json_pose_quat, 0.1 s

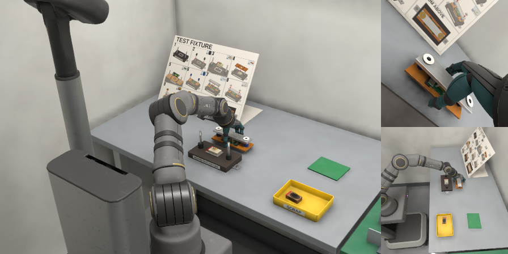R 624 207 22, 0 0 -100, 100 -3 0, 66, tips 13 0 104, 20 78 105, 6 78 105. Base. Camera -611 -636 952, 66 56 -50, 62 -78 -5
{"arm": {"position": [0.624, 0.207, 0.022], "rotation": [0.000, 0.719, 0.695, 0.000], "gripper": 0.066, "thumb": [0.013, 0.000, 0.104], "index": [0.020, 0.078, 0.105], "middle": [0.006, 0.078, 0.105]}, "base": [0.000, 0.000, 0.000]}

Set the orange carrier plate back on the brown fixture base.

{"arm": {"position": [0.624, 0.207, 0.021], "gripper": 0.061, "thumb": [0.013, 0.004, 0.104], "index": [0.020, 0.074, 0.105], "middle": [0.006, 0.075, 0.105]}}
